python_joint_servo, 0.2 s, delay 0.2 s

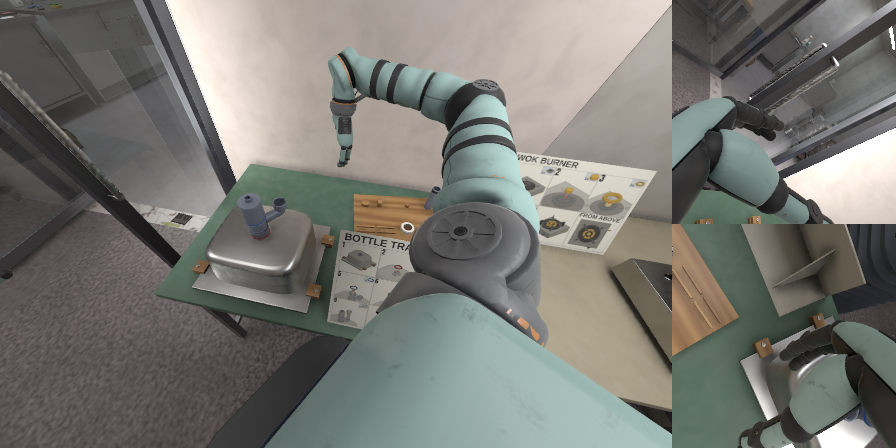R joints 62 86 -58 79 -112 112 8, 459 -498 331, 42 -23 -88, -69 55 -48, 69, tips 12 -2 104, 18 80 106, 4 80 106. L joints 15 33 -6 131 47 -54 131, 480 148 432, 43 -90 10, -88 -39 27, 81, tips 13 10 103, 18 -89 104, 3 -89 105. Torso joints 324. Base. Head -46 49. Camera 73 -57 708, 42 -47 -78, -72 -70 4
right.servo_j([1.088, 1.495, -1.018, 1.377, -1.951, 1.949, 0.136])
right.gripper.move(0.069)
right.move_thumb(0.012, -0.002, 0.104)
right.move_index(0.018, 0.080, 0.106)
right.move_middle(0.004, 0.080, 0.106)
left.servo_j([0.267, 0.575, -0.110, 2.294, 0.824, -0.939, 2.283])
left.gripper.move(0.081)
left.move_thumb(0.013, 0.010, 0.103)
left.move_index(0.018, -0.089, 0.104)
left.move_middle(0.003, -0.089, 0.105)
torso.move(0.324)
base.move(0.000, 0.000, 0.000)
head.move(-0.802, 0.853)

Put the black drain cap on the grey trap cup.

right.servo_j([1.060, 1.618, -1.156, 1.406, -2.090, 1.965, -0.159])
right.gripper.move(0.070)
right.move_thumb(0.013, -0.002, 0.104)
left.servo_j([0.267, 0.575, -0.110, 2.293, 0.823, -0.940, 2.284])
head.move(-0.801, 0.852)
